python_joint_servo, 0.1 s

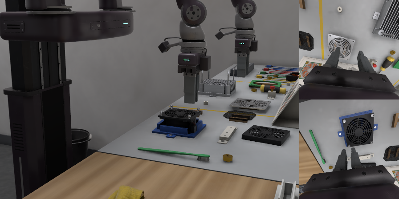R joints -16 36 40 85 0 20 16, 426 -87 927, -1 0 -100, 1 100 0, 17. L joints 18 55 10 87 0 27 -17, 490 328 937, 1 0 -100, -1 100 0, 55. Torso joints 835. Base. Camera 722 -1064 1163, -38 89 -23, 92 39 0
right.servo_j([-0.271, 0.621, 0.692, 1.484, -0.005, 0.349, 0.283])
right.gripper.move(0.017)
left.servo_j([0.313, 0.966, 0.169, 1.519, -0.001, 0.475, -0.302])
left.gripper.move(0.055)
torso.move(0.835)
base.move(0.000, 0.000, 0.000)

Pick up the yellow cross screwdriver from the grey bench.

right.servo_j([-0.275, 0.627, 0.688, 1.477, -0.008, 0.355, 0.291])
left.servo_j([0.316, 0.974, 0.166, 1.509, 0.002, 0.481, -0.308])
base.move(0.003, 0.007, 0.000)
